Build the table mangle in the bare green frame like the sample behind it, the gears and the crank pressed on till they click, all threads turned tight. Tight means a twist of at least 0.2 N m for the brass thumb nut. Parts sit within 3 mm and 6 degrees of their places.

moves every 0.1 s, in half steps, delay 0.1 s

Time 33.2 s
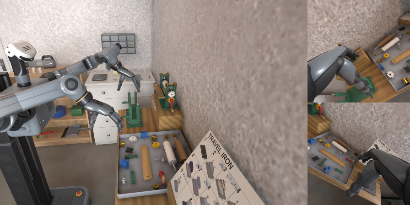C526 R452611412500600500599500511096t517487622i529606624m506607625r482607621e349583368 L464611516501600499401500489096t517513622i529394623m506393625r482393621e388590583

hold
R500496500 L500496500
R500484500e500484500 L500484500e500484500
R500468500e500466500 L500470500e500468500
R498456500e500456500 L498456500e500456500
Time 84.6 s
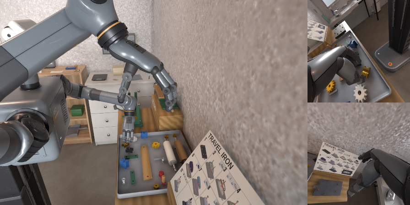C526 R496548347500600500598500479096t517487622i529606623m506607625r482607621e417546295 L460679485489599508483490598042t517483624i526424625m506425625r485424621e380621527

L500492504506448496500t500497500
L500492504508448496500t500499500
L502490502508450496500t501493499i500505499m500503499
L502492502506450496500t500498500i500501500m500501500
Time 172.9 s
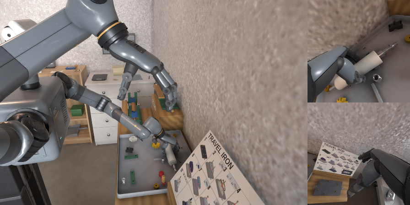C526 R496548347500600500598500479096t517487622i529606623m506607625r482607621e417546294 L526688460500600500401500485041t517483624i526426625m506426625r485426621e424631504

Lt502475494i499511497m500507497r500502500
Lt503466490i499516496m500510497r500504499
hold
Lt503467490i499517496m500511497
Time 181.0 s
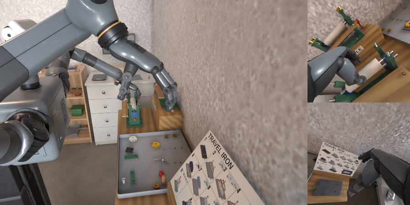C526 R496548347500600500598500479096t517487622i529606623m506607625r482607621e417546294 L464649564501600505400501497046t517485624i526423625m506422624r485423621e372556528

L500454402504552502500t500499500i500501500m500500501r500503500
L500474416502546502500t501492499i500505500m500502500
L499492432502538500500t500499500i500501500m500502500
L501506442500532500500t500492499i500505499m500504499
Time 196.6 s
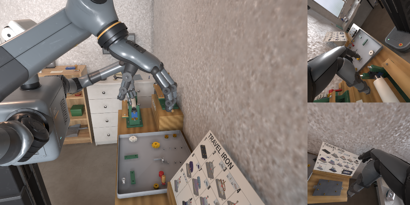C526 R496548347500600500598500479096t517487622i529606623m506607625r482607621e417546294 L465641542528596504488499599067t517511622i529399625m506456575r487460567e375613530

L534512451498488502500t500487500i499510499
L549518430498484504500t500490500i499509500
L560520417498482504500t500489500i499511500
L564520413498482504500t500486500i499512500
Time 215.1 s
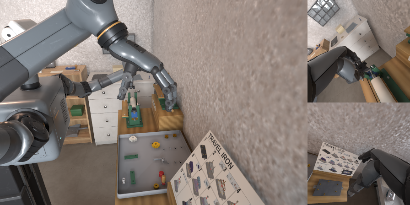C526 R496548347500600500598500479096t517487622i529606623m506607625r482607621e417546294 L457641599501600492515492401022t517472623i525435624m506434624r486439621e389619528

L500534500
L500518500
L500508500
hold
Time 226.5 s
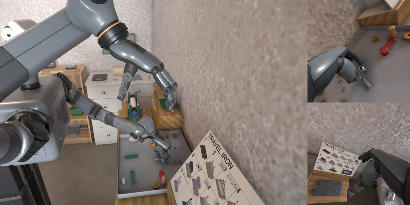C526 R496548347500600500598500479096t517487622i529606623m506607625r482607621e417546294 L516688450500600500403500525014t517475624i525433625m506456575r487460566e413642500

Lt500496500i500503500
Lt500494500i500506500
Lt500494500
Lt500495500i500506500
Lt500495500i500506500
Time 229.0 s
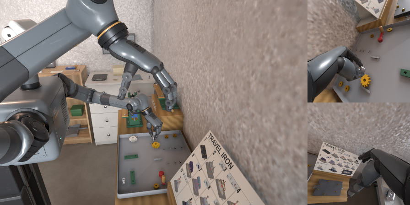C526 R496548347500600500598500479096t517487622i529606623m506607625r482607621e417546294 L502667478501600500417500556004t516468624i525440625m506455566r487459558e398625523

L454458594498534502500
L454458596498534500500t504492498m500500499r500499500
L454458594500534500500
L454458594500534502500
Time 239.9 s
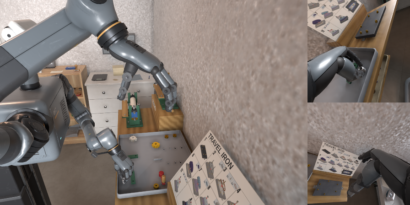C526 R496548347500600500598500479096t517487622i529606623m506607625r482607621e417546295 L467687414500600501415500552004t516468623i525439625m506456569r487460561e393649499

Lt500501500i500499500m500500502r500500502
Lt500502500
Lt500502500i500498500
Lt500503500i500497500
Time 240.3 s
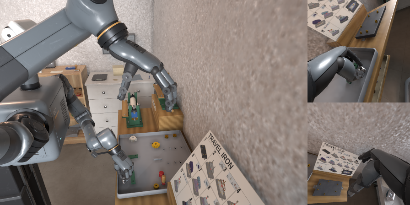C526 R496548347500600500598500479096t517487622i529606623m506607625r482607621e417546295 L467687414500600501415500552007t516470624i525438625m506456571r487460563e393649499

Lt500502500
Lm500500502r500500502
Lm500500503r500500503
Lt501500500m500500503r500500503
Lm500500502r500500502
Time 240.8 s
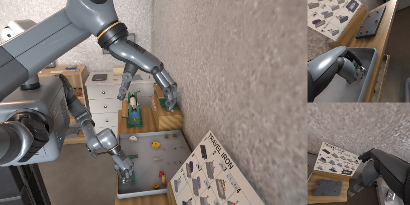C526 R496548347500600500598500479096t517487622i529606623m506607625r482607621e417546295 L467687414500600501415500552010t516472624i525435625m506456573r487460565e393649499

L502500502
L504500502t500497500i500504500m500500501r500500501
Lt500495500i500506500
Lt500495500i500506500
Lt500498500i499506500
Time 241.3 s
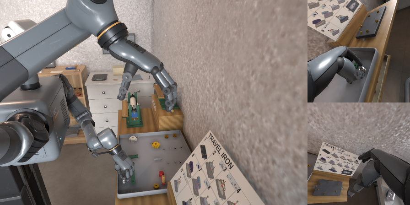C526 R496548347500600500598500479096t517487622i529606623m506607625r482607621e417546295 L467687414500600501415500552007t517470624i525438625m506457575r487460567e393649499

Lt501496499i500505498m500500499r500500499
Lt501493498i500507497m500500497r500500497
hold
Lt501491498i499508498m500500497r500500497
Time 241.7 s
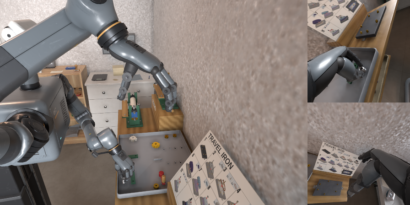C526 R496548347500600500598500479096t517487622i529606623m506607625r482607621e417546295 L467687414500600501415500552005t517470624i525440625m506456574r487460566e393649499

L500500502m500500497r500500497
Lm500500497r500500497
L500500500
L500498500m500500497r500500497
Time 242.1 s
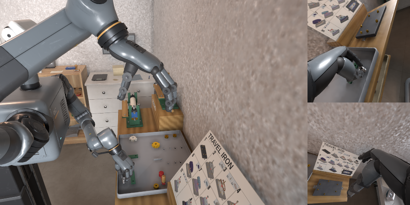C526 R496548347500600500598500479096t517487622i529606623m506607625r482607621e417546295 L467687415500600501415500552004t516468624i525440626m506456570r487460562e393649499

L500486500
L500470504
L503456520500494500500m500499498r500499499
L508450542500486500500
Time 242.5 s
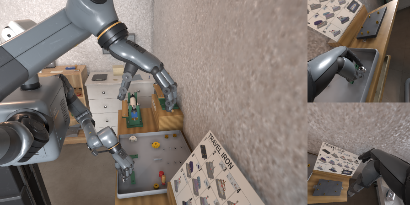C526 R496548347500600500598500479096t517487622i529606623m506607625r482607621e417546295 L467684415500600500415500552004t516468624i525440626m506456567r487460559e394648500

L515454571500476500500
L518460593500468500500
L519464603500466500500
L521466603500466500500
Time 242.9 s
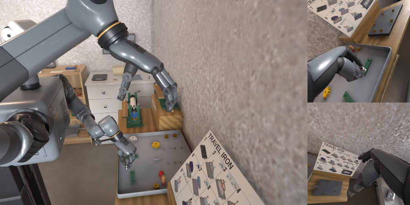C526 R496548347500600500598500479096t517487622i529606623m506607625r482607621e417546295 L470675429500600500407500538004t516468624i525440626m506455566r487459558e390645505

L521466603500466500500
L519466603502464500500
L519464603502464500500
L517464605502464500500e479474525
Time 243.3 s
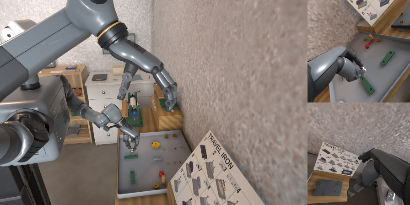C526 R496548347500600500598500479096t517487622i529606623m506607625r482607621e417546295 L474667451500600500401500513004t516468624i525440626m506455565r487459558e383641511

L513466605502464500500
L511464605500464500500
L507464604500464500500
L507462606502464500500
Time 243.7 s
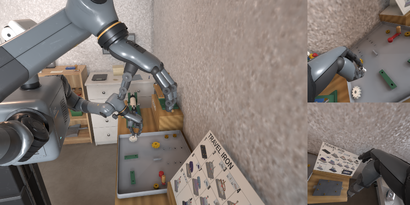C526 R496548347500600500598500479096t517487622i529606623m506607625r482607621e418546294 L478659474500600500401500486004t516468624i525440626m506455565r487459558e378636516

L507464606502464500500
L507464604502464500500
L503464604502464500500
L501462606502462500500
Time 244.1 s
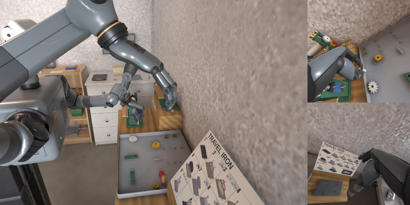C526 R496548347500600500598500479096t517487622i529606623m506607625r482607621e418546294 L479651497500600500408500460004t516468624i525440626m506455565r487459558e376634518

L497462604500462500500
L495462604500464500500e507484514
L491462606502464500500
L489462606502462500500
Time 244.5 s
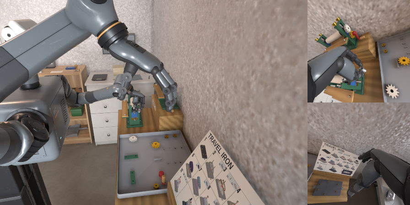C526 R496548347500600500598500479096t517487622i529606623m506607625r482607621e417546294 L478643519500600499423500436004t516468624i525440626m506455565r487459558e377631520

L485464603502462500500
L483468603502462500500
L479482605502460502500
L473498607500460500500
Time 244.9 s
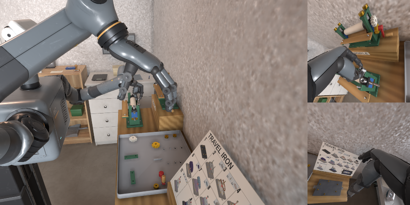C526 R496548347500600500598500479096t517487622i529606623m506607625r482607621e417546294 L475636542500600500444500417004t516468624i525440626m506455565r487459558e380628522

L469506607500460500500e498488508
L467510607502460500500e500484510
L467510607502460500500e506484510
L467512605502460500500
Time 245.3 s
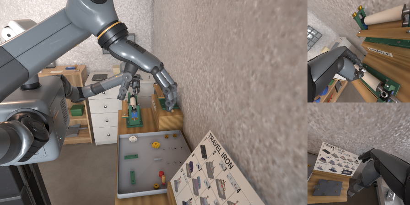C526 R496548347500600500598500479096t517487622i529606623m506607625r482607621e417546294 L469636565500600499471499404004t516468624i525440626m506455565r487459558e380625524

L467510605502460500500
L469510605502462500500
L472510595502466500500
L474514579502470500500
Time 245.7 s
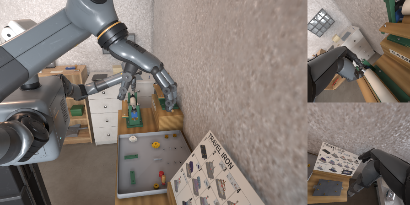C526 R496548347500600500598500479096t517487622i529606623m506607625r482607621e418546294 L462639588500600499500499400004t516468624i525440626m506455565r487459558e385622526

L484524549502480500500t503492498i499509497r500499499
L493536522e502502500
L500540506502498500500e494506498
L500532502
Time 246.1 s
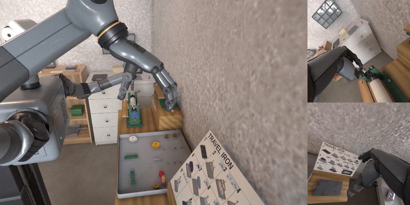C526 R496548347500600500598500479096t517487622i529606623m506607625r482607621e417546294 L458644599500600499515499401004t517468624i525441626m506455565r487458558e388620527

L500520498
hold
L500502500
hold
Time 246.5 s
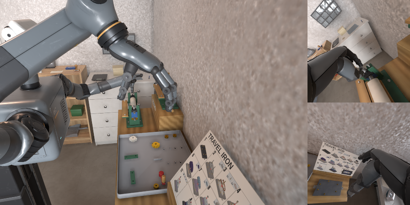C526 R496548347500600500598500479096t517487622i529606623m506607625r482607621e417546294 L458649600500600500516500401004t517468624i525441626m506455565r487458557e387622526

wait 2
L498500500500500498500
L496502500498500496500
L496506500498500496500
L498508500t500492498
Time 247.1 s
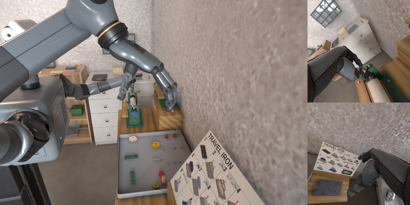C526 R496548347500600500598500479096t517487622i529606623m506607625r482607621e417546294 L458649600502600499515499401004t517468624i525441626m506455565r487458557e387622526

L498510500500500498500
L498512500
L500512500
L500510500
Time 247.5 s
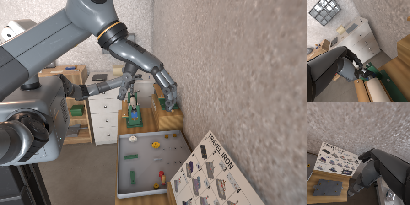C526 R496548347500600500598500479096t517487622i529606623m506607625r482607621e417546294 L457651600503600499515498401004t516468624i525441626m506455565r487458557e386623526

L500508500
L498506500
hold
hold
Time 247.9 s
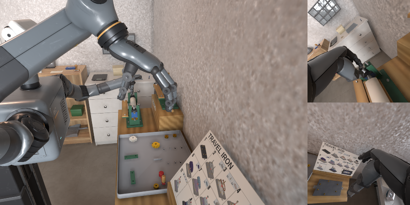C526 R496548347500600500598500479096t517487622i529606623m506607625r482607621e417546294 L457653600503600499515498401004t516468624i525441625m506455565r487458557e386624525

Lt502493498i499508497
Lt501497499i500504499
Lt500501500i500499500
hold
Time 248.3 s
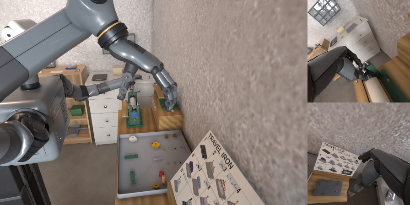C526 R496548347500600500598500479096t517487622i529606623m506607625r482607621e417546294 L457653600503600499515498401005t516469624i525441625m506455565r487458557e386624525

Lt500501500i500498500
Lt500502500i500498500
Lt500504500i500496500
Lt501505500i501494500m500501504r500501504
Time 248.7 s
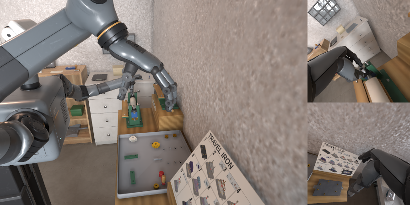C526 R496548347500600500598500479096t517487622i529606623m506607625r482607621e417546294 L457653600503600499515498401007t516470624i525438626m506455565r487458557e386624525

Lt501503500m500500506r500502506
Lm500500506r500502506
Li500500499m500500505r500501505
Lm500500504
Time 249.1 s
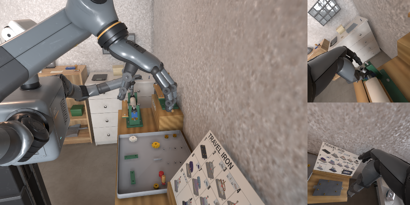C526 R496548347500600500598500479096t517487622i529606623m506607625r482607621e417546294 L457653600503600499515498401014t517474624i525433626m506456571r487460563e386624525

Lr500500502
hold
Lt500499500r500500501
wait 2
L500490500
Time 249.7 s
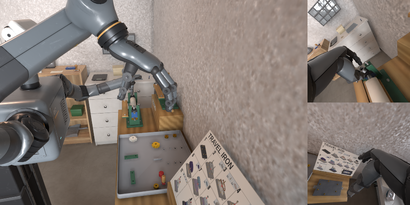C526 R496548347500600500598500479096t517487622i529606623m506607625r482607621e417546294 L457653600503600499515498401013t517474624i525433625m506456575r487460566e386624525

L500480500
L500466500
L500456498
L500460498
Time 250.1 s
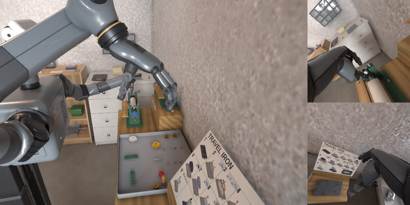C526 R496548347500600500598500479096t517487622i529606623m506607625r482607621e417546294 L457648600503600499515499401013t517474624i525433625m506456575r487460566e386623526

L500474498
L500488500
hold
hold
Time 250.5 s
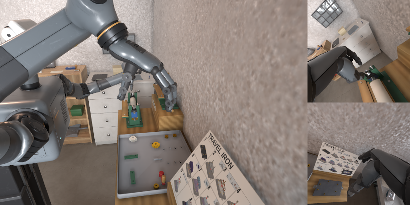C526 R496548347500600500598500479096t517487622i529606623m506607625r482607621e417546294 L457643600503600499515498401013t517474624i525433625m506456575r487460566e387621527

hold
Lt500501500i500498501
Lt500509502i501488503
Lt499523501i502475502
Lt500533499i503468499
Lt500530496i502473496
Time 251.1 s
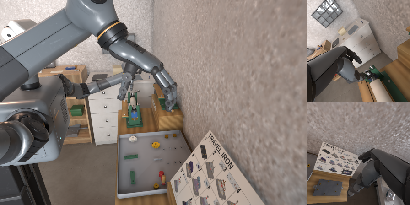C526 R496548347500600500598500479096t517487622i529606623m506607625r482607621e417546294 L457643600503600499515498401028t517482625i526421627m506456575r487460566e387621527

hold
Lt500509498
hold
hold
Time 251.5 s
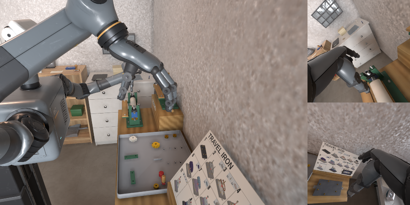C526 R496548347500600500598500479096t517487622i529606623m506607625r482607621e417546294 L457643600503600499515498401069t517512622i529397625m506456575r487460566e387621527

hold
L503498488500506500500t501496501i500503500
L503498474500516500500t500491502i499509501
L504500452500530500500t500489501i499510500
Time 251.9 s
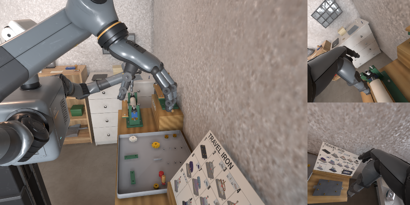C526 R496548347500600500598500479096t517487622i529606623m506607625r482607621e417546294 L458643599503600499514498401069t517512622i529398625m506456575r487460566e386621527

L505500432500540500500t500488500i499507499
L506500418500546500500t500488495e443516485
L508498412500552500500t501487488i500505493e443512485
L508500410500554500500t500488485i499510486e449512484
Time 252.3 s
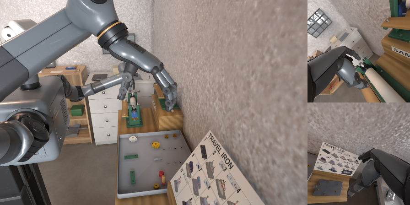C526 R496548347500600500598500479096t517487622i529606623m506607625r482607621e417546294 L459643586503600499487499401048t517497623i527410625m506456575r487460566e376625524

L510500412500552500500t500490489i499511485
L510500412500552500500t500490494i500510489
L508500412500552500500t500493498i499510496
L508502412500552500500t500498499i500502499m500500499
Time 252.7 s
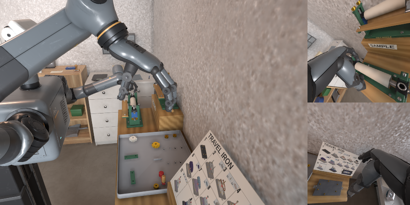C526 R496548347500600500598500479096t517487622i529606623m506607625r482607621e417546294 L461643567502600499450500414027t517483608i527423610m506456575r487460566e366627521

L508502412500554500500t500499500i500501500m500501500
L510504412498554500500t500502500i500501500
L510508412498552500500t500499500i500505499m500500499r500499499
L510518412500552500500t500497500i500503500m500500501r500499500
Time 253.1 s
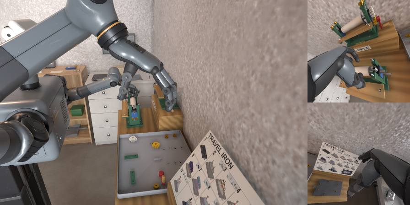C526 R496548347500600500598500479096t517487622i529606623m506607625r482607621e417546294 L462643548502600499420501440022t517480608i526427609m506456575r487460566e359629517

L508528412500552500500t500498500i500501500m500499500
L508536412500552500500m500500501r500500501
L508540412498552500500i500502500
L508544412498552500500t500498499i500504499m500500498r500500498
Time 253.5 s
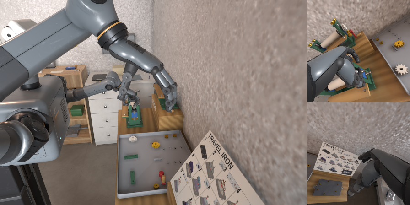C526 R496548347500600500598500479096t517487622i529606623m506607625r482607621e417546294 L464648529501600499403501475019t517478608i526430609m506456575r487459566e355629515

L508546412500552498500t500499500i500500501m500501500r500501500
L508546412500552498500i500498500m500500501
L508544412498552500500m500500501r500500501
L510542412498552500500i500499500
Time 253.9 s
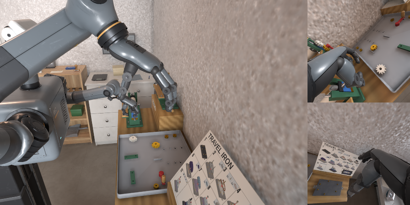C526 R496548347500600500598500479096t517487622i529606623m506607625r482607621e417546294 L466658510502600499401502514017t517477607i526431609m506457575r487460566e354629514

L510544412500552498500
L508544414500552498500
L508544414498552500500
L508544412498552500500
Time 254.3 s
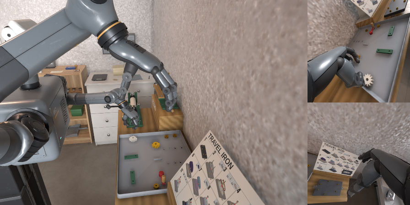C526 R496548347500600500598500479096t517487622i529606623m506607625r482607621e417546294 L468668491501600499414502551017t517477608i526430609m506456575r487460567e360629517

L510544412500552498500
L510542412500552498500
L508544414498550500500
L507546424498546500500
